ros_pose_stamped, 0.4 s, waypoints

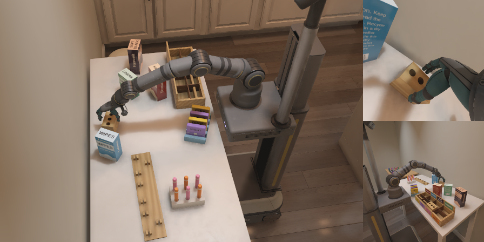R 693 9 64, 1 0 -100, 97 -26 1, 70, tips 12 -1 104, 18 81 105, 4 80 105. Base. Camera 539 1170 1373, -10 -64 -76, -99 14 1
pose: {position: {x: 0.6928, y: 0.0089, z: 0.0640}, orientation: {x: 0.793, y: 0.609, z: 0.001, w: 0.003}}
gripper: {position: 0.0695}
thumb: {thumb_x: 0.0123, thumb_y: -0.0015, thumb_z: 0.1040}
index: {index_x: 0.0181, index_y: 0.0808, index_z: 0.1054}
middle: {middle_x: 0.0037, middle_y: 0.0805, middle_z: 0.1054}
base: {forward: 0.0000, left: 0.0000, turn_left: 0.000}

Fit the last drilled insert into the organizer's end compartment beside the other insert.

pose: {position: {x: 0.6929, y: 0.0090, z: 0.0641}, orientation: {x: 0.793, y: 0.610, z: 0.001, w: 0.003}}
gripper: {position: 0.0586}
thumb: {thumb_x: 0.0123, thumb_y: 0.0051, thumb_z: 0.1046}
index: {index_x: 0.0181, index_y: 0.0758, index_z: 0.1054}
middle: {middle_x: 0.0037, middle_y: 0.0755, middle_z: 0.1054}
